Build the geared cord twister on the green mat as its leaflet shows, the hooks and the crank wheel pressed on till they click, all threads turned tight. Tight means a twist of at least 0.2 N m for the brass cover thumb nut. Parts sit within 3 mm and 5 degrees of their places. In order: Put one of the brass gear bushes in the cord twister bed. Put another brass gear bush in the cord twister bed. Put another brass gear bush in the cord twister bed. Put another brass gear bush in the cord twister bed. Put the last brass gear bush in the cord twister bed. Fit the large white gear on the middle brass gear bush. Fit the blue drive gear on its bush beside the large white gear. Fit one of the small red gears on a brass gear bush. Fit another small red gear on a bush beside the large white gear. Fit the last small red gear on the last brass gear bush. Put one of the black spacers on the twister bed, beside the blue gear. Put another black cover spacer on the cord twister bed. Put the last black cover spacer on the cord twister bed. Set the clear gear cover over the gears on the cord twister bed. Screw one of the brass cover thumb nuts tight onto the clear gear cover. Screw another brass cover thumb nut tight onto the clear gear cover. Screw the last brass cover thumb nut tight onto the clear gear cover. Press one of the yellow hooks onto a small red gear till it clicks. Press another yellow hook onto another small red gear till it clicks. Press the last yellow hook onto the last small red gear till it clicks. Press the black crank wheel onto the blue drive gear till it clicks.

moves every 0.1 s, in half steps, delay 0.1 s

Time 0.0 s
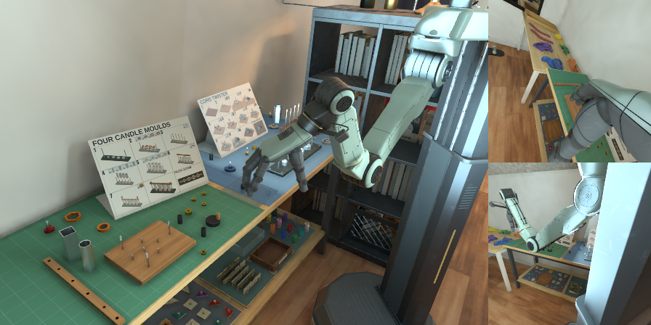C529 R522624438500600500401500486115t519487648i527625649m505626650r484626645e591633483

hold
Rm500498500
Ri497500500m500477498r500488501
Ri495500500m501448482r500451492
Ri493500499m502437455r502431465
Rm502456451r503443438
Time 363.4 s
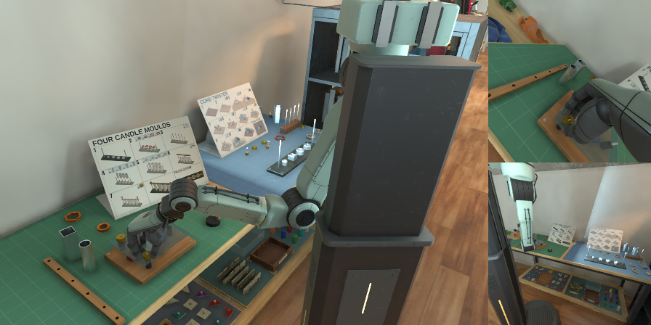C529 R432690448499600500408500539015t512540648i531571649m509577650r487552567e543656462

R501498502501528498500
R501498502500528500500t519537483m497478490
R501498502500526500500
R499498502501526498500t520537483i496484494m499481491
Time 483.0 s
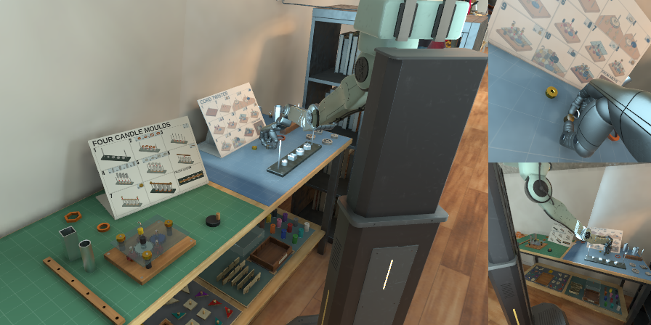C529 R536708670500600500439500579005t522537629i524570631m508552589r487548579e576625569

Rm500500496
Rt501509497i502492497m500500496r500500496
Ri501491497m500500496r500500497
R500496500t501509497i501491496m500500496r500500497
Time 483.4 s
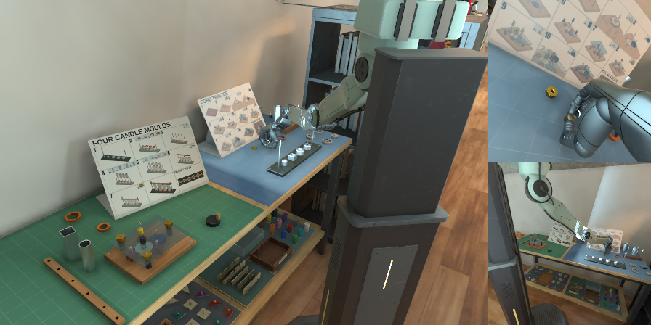C529 R536708670500600500439500579003t522539628i525569630m508552583r487548574e576625569

R500490500m500500496r500501497
R499482498
R496468491m500500497r500501497
R491458481
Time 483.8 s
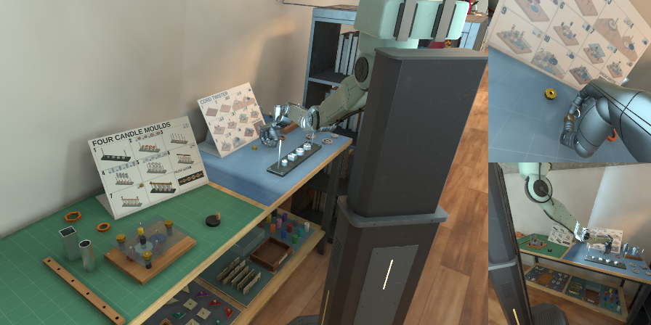C529 R536705669500600500439500579003t522539628i525569631m508553579r487549571e576627567

R480466463m500501498r500501498
R471480443
R468490432500502500500m500501499r500502499
R462492422
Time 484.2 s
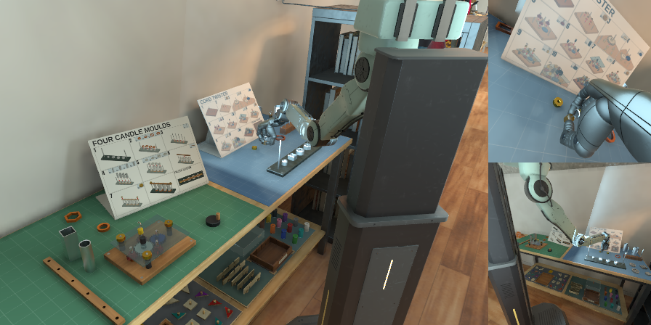C529 R531699660500600501439500579003t522539628i525569631m508553577r486550568e576637557

R456492410
R453494405498502499500
R453494403
R451494402
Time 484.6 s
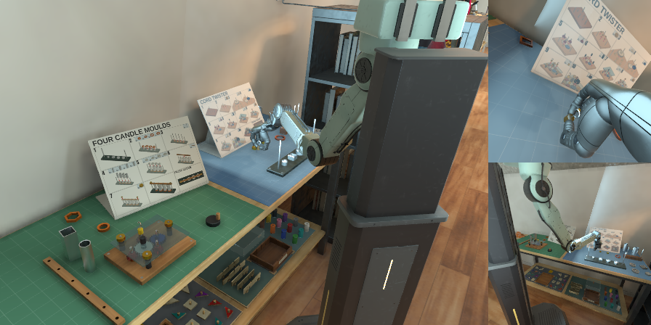C529 R522697640500600501441499581003t522539628i525569631m508554576r486552568e575648541

R451494404
R453494405498502501500
R451494404
R451494404
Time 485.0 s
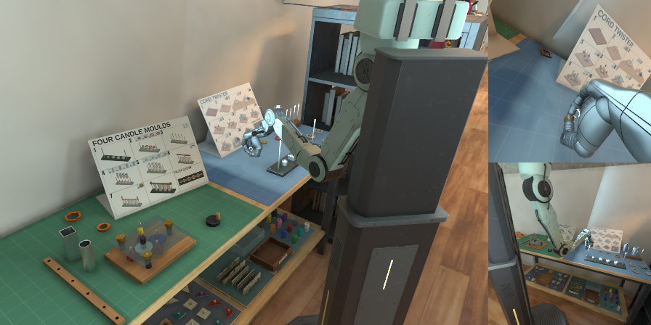C529 R511695619500600501442499581003t522539628i525569631m508554576r486552568e575655525

R451494404498502499500
R451494404
R453494405
R453494405498500499500
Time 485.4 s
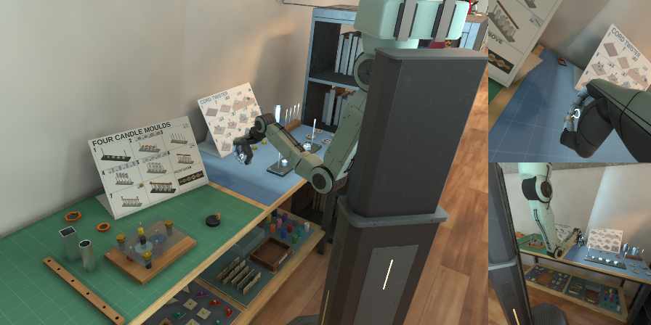C529 R500693597500600501443499582003t522539628i525569631m508554576r486552568e575659513

R453494405498502499500
R453492405
R453492405
R452494407
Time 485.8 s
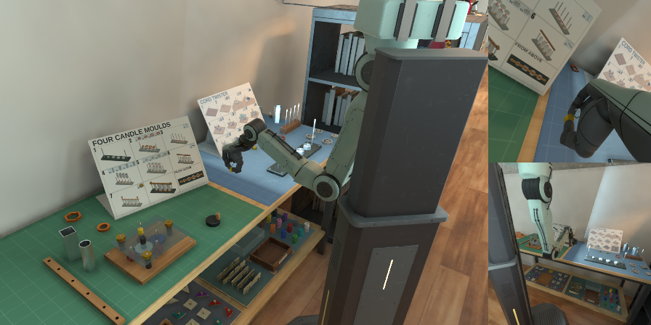C529 R490692576500600501444499583003t522539628i525569631m508554576r486552568e576660505

R452492407498502499500
R455492405
R455492405
R452494407498502501500
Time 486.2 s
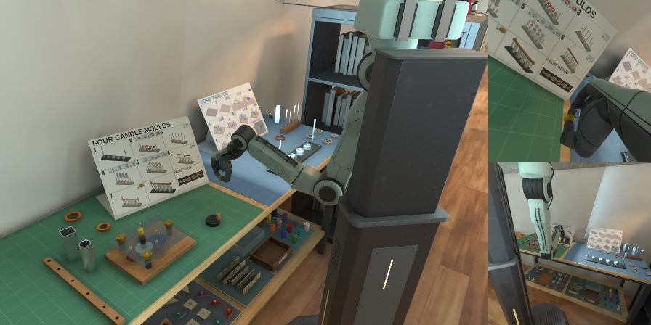C529 R480690555501600501445500583003t522539628i525569631m508554576r486552568e575661500

R452492407
R453492405
R453494405500500500500
R453492405500502500500
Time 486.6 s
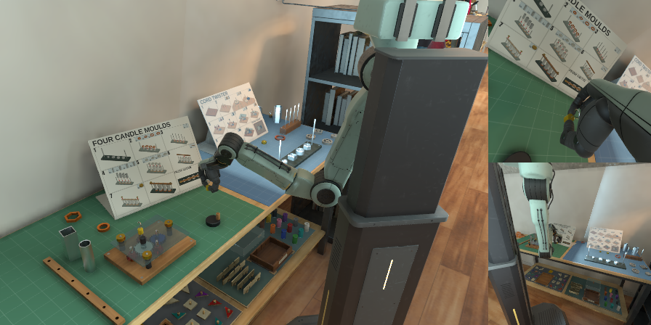C529 R469688533500600501446500584003t522539628i525569631m508554576r486552568e570660496

R455492405
R454492407
R454492407498500499500
R453492405498502499500
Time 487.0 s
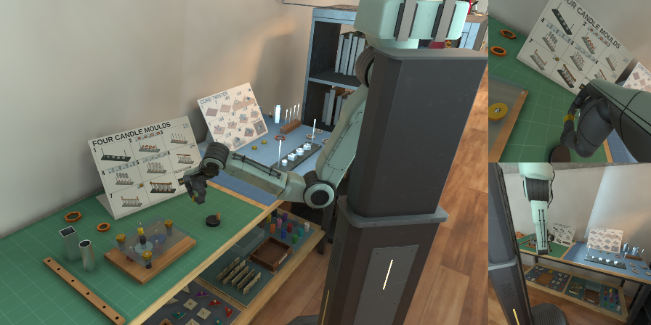C529 R459687512500600501447499585003t522539628i525569631m508554576r486552568e561658491

R453492405
R454492407498502499500
R453492405
R453490405
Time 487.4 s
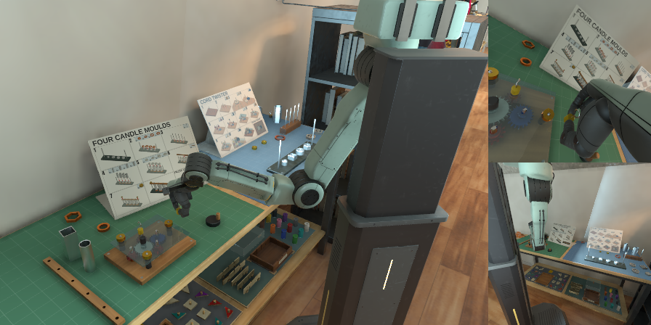C529 R448685491501600501449500586003t522539628i525569631m508554576r486552568e550653484

R454492407499500502500
R457498412499502502500
R464508425
R477520451
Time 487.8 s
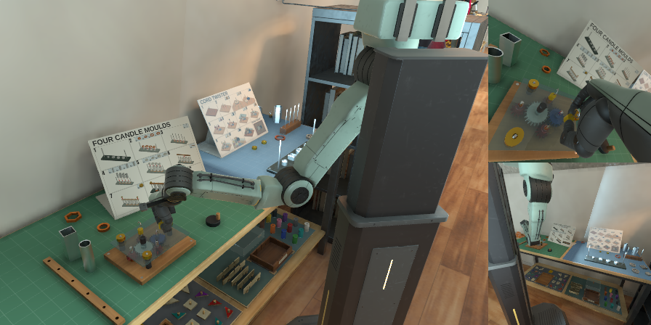C529 R438684471500600501450499586003t522539628i525569631m508554576r486552568e538645474

R488526476
R498518493
hold
hold
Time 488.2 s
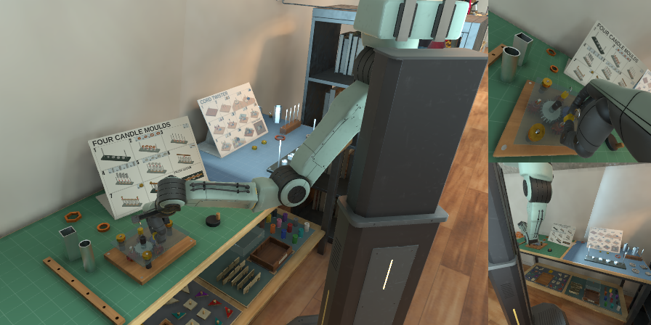C529 R436689466500600501449499586003t522539628i525569631m508554576r486552568e535642470

hold
R502502499502500501500
R505504497505500504500
R504506499
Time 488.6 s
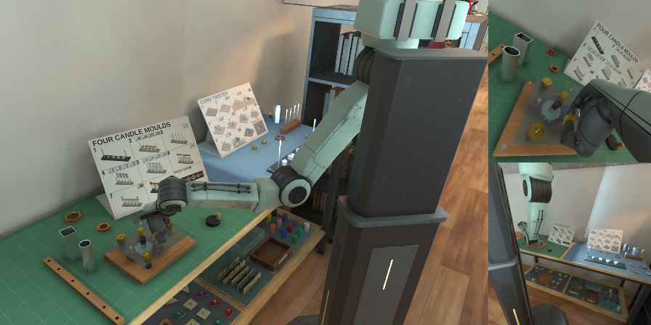C529 R436689466499600502449498586003t522539628i525569631m508554576r486552568e536642470

R502508499
R499508502
R499508502
R499506502
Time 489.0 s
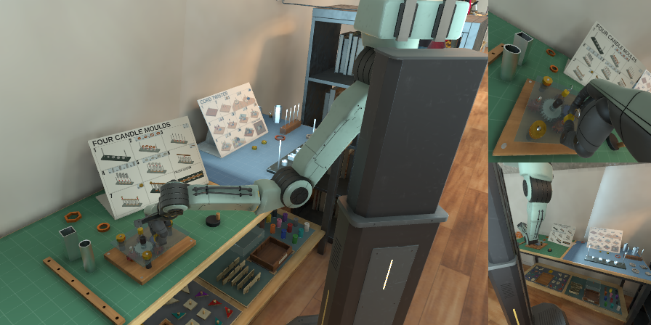C529 R436691466498600503449497586003t522539628i525569631m508554576r486552568e537643470

R502506501
R502506499
R501508498
hold
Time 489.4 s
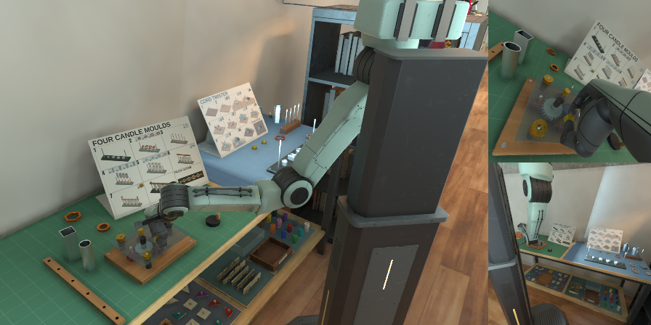C529 R436692466498600503449497586003t522539628i525569631m508554576r486552568e537643470

hold
hold
hold
R502500501t502514494i503486492
R502506501t503521490i504480487
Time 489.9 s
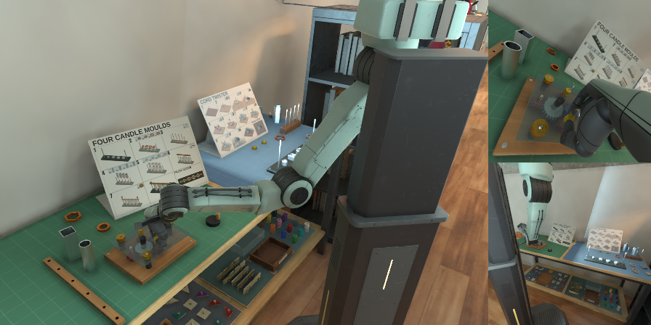C529 R436693466498600503449497586003t522539628i525569631m508554576r486552568e537643470

R500514500
R500514500t503522489i502478486
R500514500
R502518501501500498500
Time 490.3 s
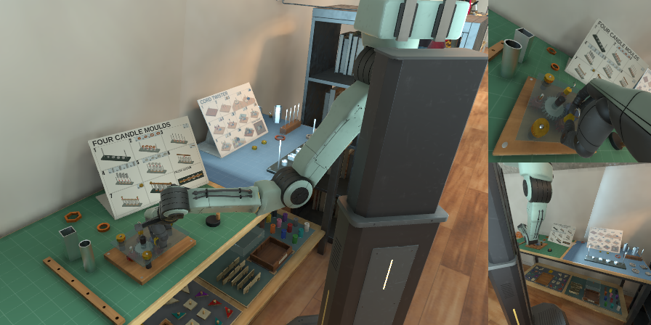C529 R436694466498600503449497586003t522539628i525569631m508554576r486552568e537643470

R502522501
hold
hold
hold
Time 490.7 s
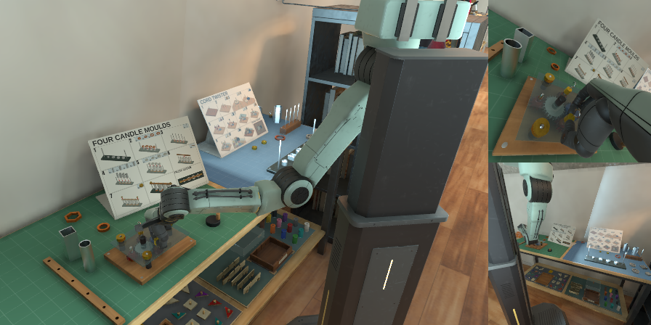C529 R436694466498600503450496586002t521539628i525569631m508554576r486552568e537643470

hold
hold
R502502499
R502488499
R500486500
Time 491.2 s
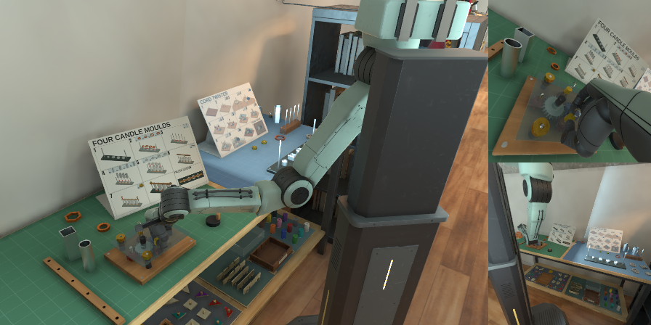C529 R436694466498600503450497586002t521540628i525569631m508554576r486552568e537643470

hold
hold
R500498500t502512495i502488494
R500502500t500500499i500499500
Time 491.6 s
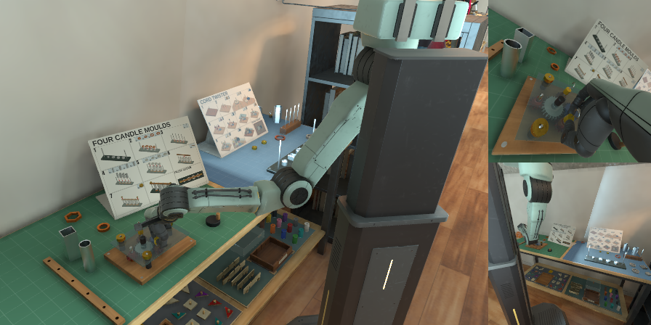C529 R436693466499600503449497586002t521540628i525569631m508554576r486552568e537643470

R502504501t500499500i500500499
R502500501i500500499
R500480500t500500499i500500499
R504456501t500499500i500501500
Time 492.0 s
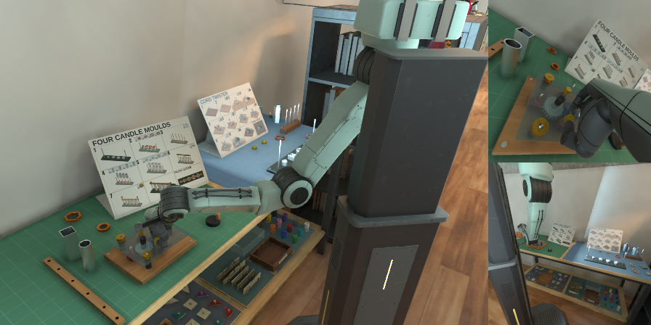C529 R436693466499600503449497586005t521538629i525570631m508554576r486552568e537643470

R520436502t500495499i499505499m500500501r500500501
R541434502t501492502i499510500m500499506r500498505
R572462502t501493500i499509499m500500507r500497508
R599492504t501498500m500500507r500497508
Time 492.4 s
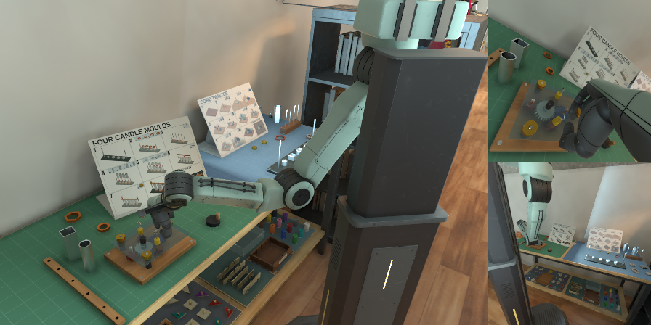C529 R441681466498600503449497586012t521533628i524576631m508553578r487551570e539645470

R610508503i499502500m500500507r500499506
R610510503t500502500m500499506
R605512504r500500502
R594512505
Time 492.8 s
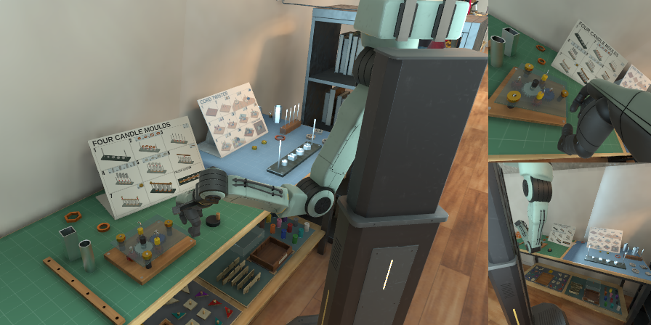C529 R464681467498600503449496586017t522531629i523581631m508553588r487548578e557655475

R574510503
R552506501
R527504500
hold
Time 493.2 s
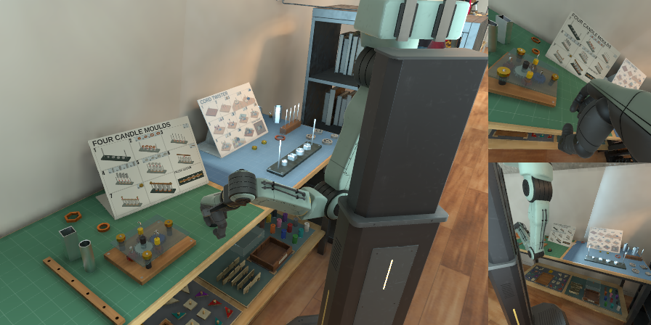C529 R480682467498600503449496586016t522531629i523581631m508552589r487548579e570659479

hold
hold
hold
B500500498
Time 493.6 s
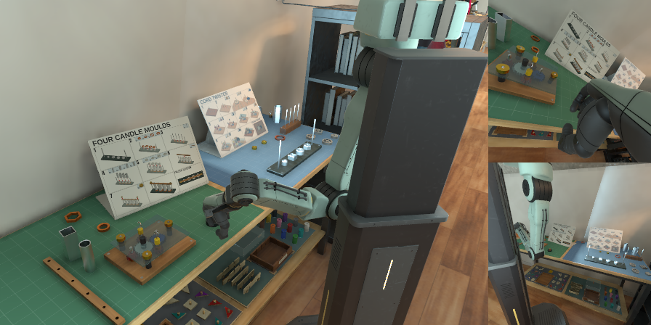C529 R481682467499600503449497586016t522531629i523581631m508552589r487548579e571660479

B500500495
B501500490
B501500485
B501500480
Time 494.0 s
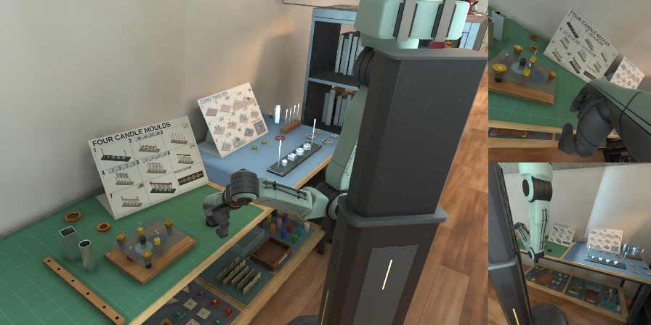C529 R481682469499600503451497587016t522531629i523581631m508552589r487548579e571660480

B501500476
B501500472
R499500502 B501500469
B502500465
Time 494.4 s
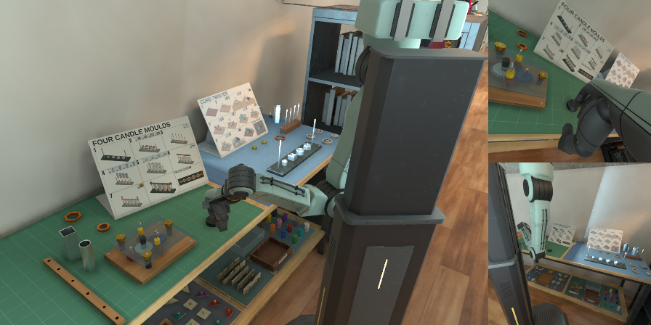C529 R481682478499600503457497590016t522531629i523581631m508552589r487548579e572660482

B502500461
R502500501 B502500458
R502500501 B502500455
B503500451
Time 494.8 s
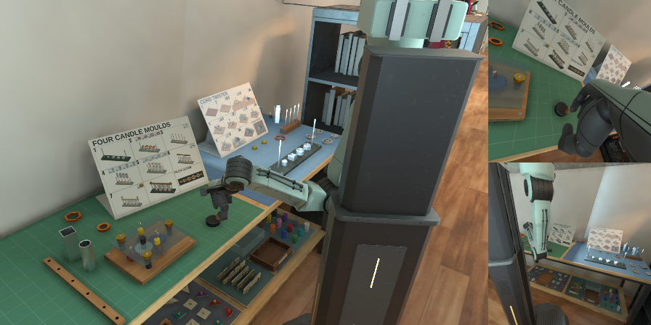C529 R483683493499600503468497595016t522531629i523581631m508552589r487548579e573660486

B503500448
B503500445
B502500443
B503500440
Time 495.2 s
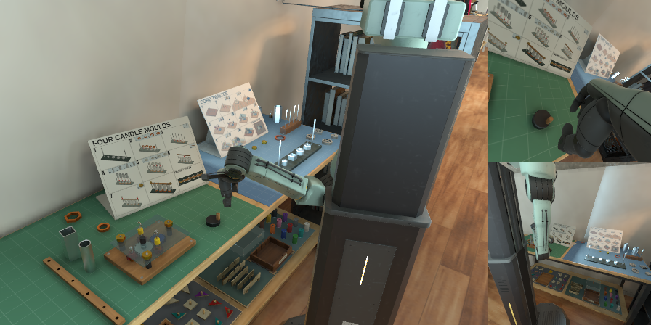C529 R488683512500600503484497599016t522531629i523581631m508552589r487548579e576660490

B503500438
B503500436
R501500502500502500500 B503500435
B503500433
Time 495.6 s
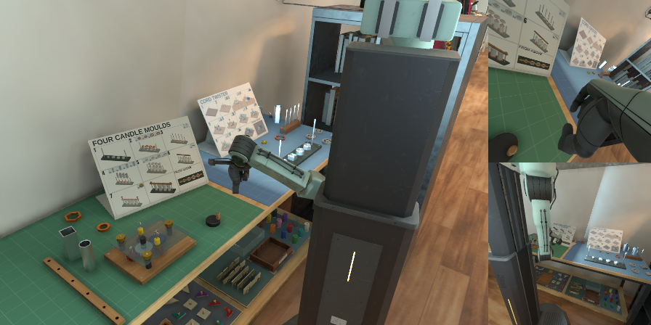C529 R497683533501600503503497600016t522531629i523581631m508552589r487548579e579660495

B503500432
B504500431
B504500431
B503500430
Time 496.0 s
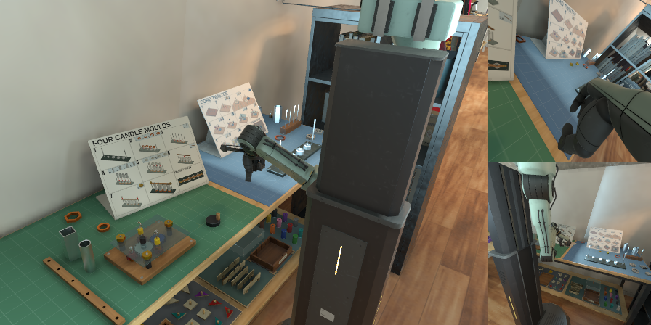C529 R512683554501600503525497597016t522531629i523581631m508552589r487548579e585660500

B503500430
B504500430
B504500431
B503500432
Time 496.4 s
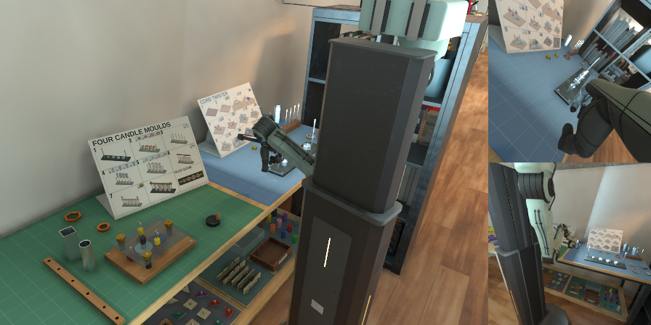C529 R532683571502600503545497589016t522531629i523581631m508552589r487548579e591660503

B503500433
B504500434
B504500435
B503500437
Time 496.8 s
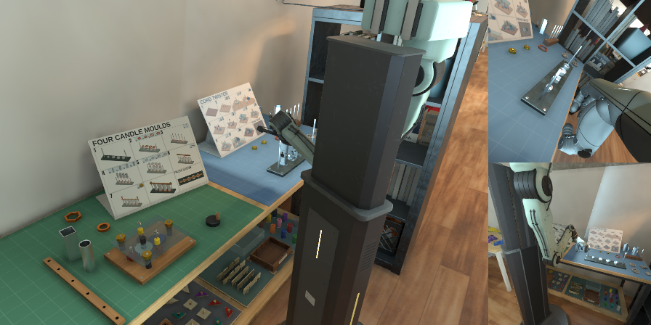C529 R554683584502600502563497578016t522531629i523581631m508552589r487548579e598660505

R500500500 B503500439
B503500441
B503500444
B503500447
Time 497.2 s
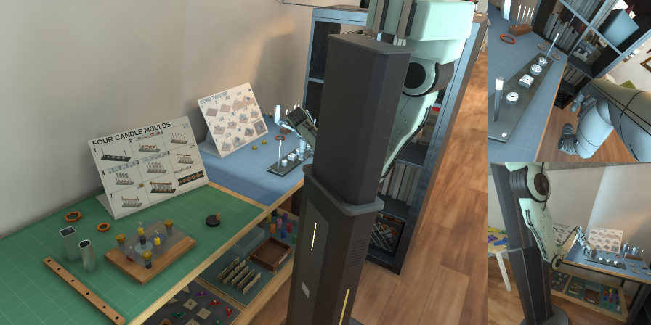C529 R577683591503600502577497564016t522531629i523581631m508552589r487548579e604660505

B502500450
B502500453
R498500499 B502500456
B502500459
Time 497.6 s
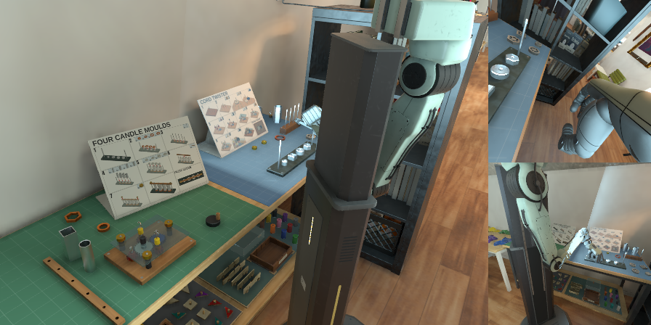C529 R596683594503600501586497551016t522531629i523581631m508552589r487548579e609660504

B502500463
B502500467
B502500471
R498498499 B502500474
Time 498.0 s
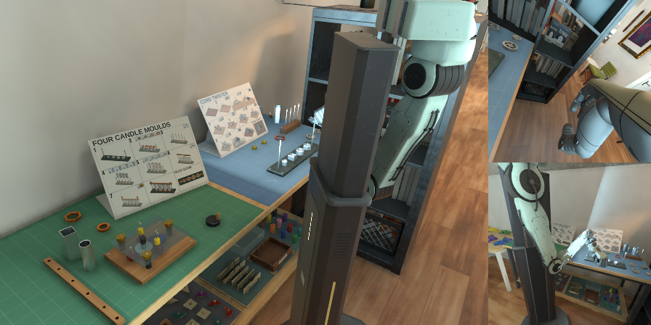C529 R610683594503600501591497541016t522531629i523581631m508552589r487548579e612659504

B501500478
B500500483
R498500499500498500500 B501500488
B501500492
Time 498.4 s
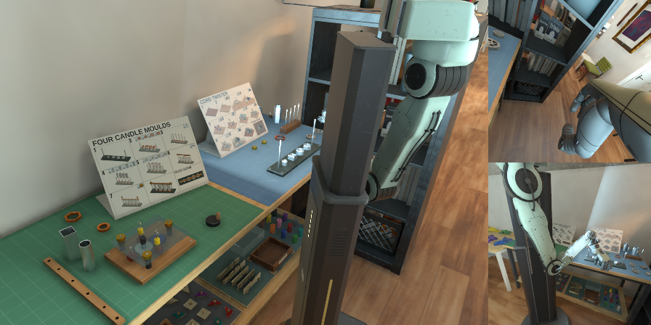C529 R618682593503600501594497535016t522531629i523581631m508552589r487548579e615659503

B500500496
hold
B502500504
B505500508
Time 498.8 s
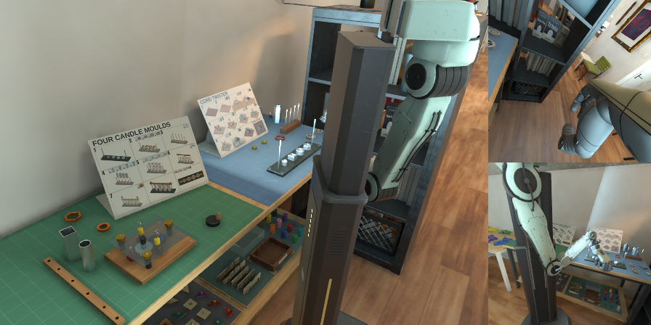C529 R620682593503600501594497534016t522531629i523581631m508552589r487548579e615660502

B507500512
B508500515
B510500519
B512500522
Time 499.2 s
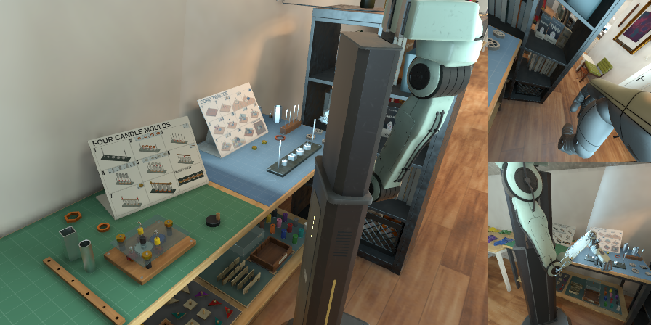C529 R619682593503600501593497537016t522531629i523581631m508552589r487548579e617660503

B514500525
R500500500 B516500529
B518500533
B519501536
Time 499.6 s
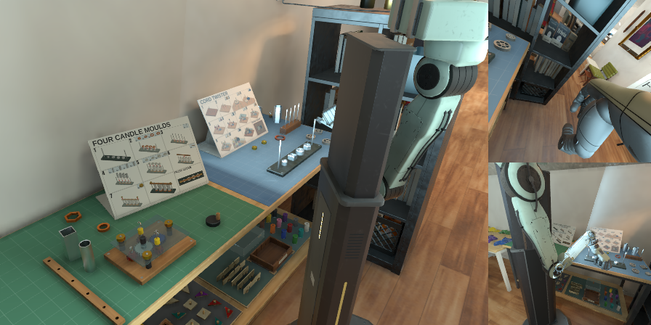C529 R616682594503600501590497544016t522531629i523581631m508552589r487548579e621660504

B521501539
B523501541
B524501543
B526501547
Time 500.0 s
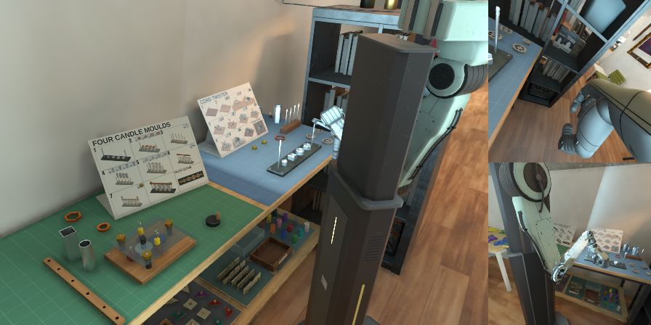C529 R611682594503600501584497555016t522531629i523581631m508552589r487548579e628660506

B528501550
B529501553
B530502555
B531502558
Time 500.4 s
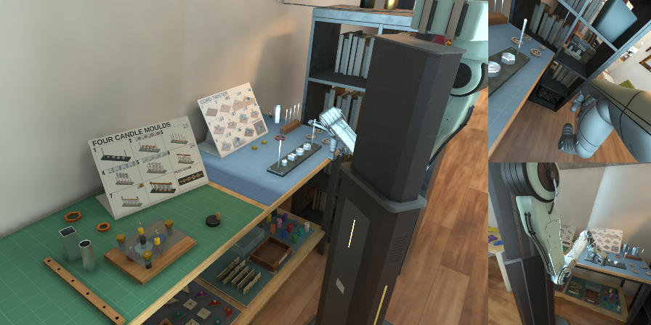C529 R606682595503600502574497567016t522531629i523581631m508552589r487548579e636660510

B532502558
B534502559
R498500499 B535502562
B535502564
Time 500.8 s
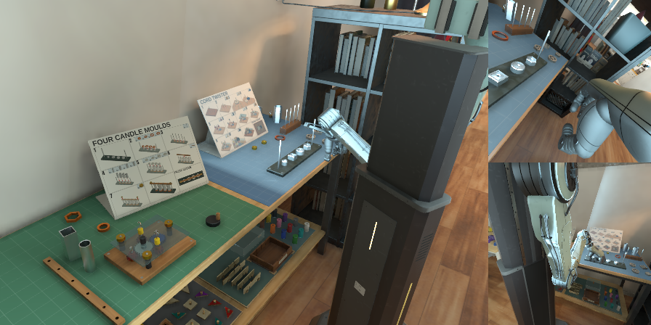C529 R599682594502600502561497579016t522531629i523581631m508552589r487548579e644660516

B536502566
B537503567
B538503568
B538503567
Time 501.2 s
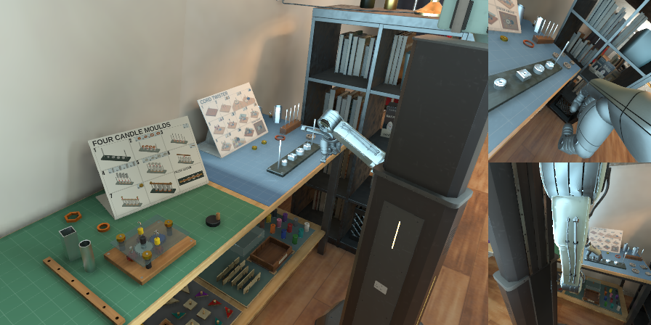C529 R591682591502600503543497590016t522531629i523581631m508552589r487548579e652659524

B538503568
B538503568
B538503568
B539503569
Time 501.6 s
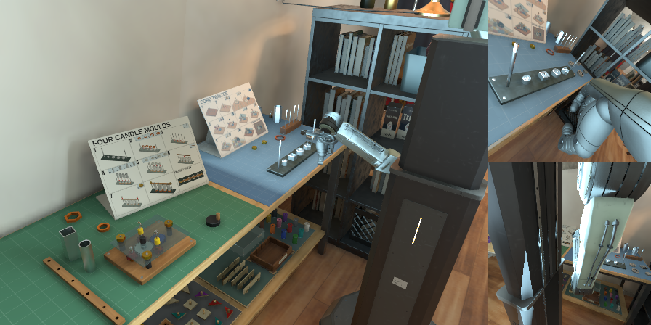C529 R585682587501600503523497597016t522531629i523581631m508552589r487548579e658659535

B539503569
B538503569
B538503568
B538503567
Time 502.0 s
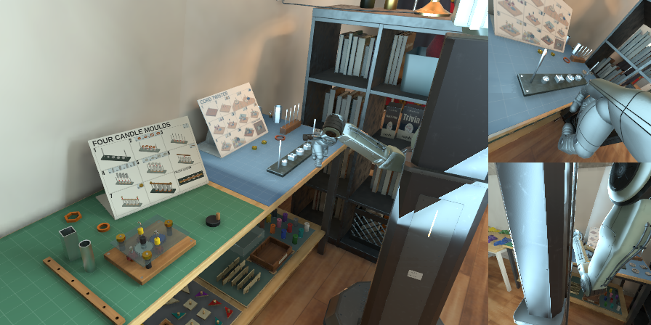C529 R579682582500600503501497600016t522531629i523581631m508552589r487548579e662659546

B537503566
B536503565
B535503564
B535503563
